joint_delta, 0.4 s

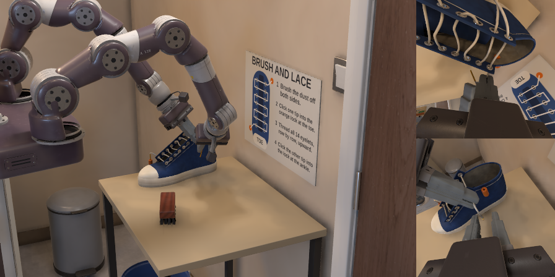R joints 10 60 3 92 72 50 -139, 536 -110 127, 18 71 -68, 93 -34 -11, 24. L joints -25 22 59 67 129 10 -6, 533 -60 144, 50 -38 -78, 87 20 46, 1. Torso joints 790. Base. Camera -353 -1557 782, 50 80 -35, 85 -53 -1

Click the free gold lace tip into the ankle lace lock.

R479502506500527494510500 L500500500500500500500499 B500500500
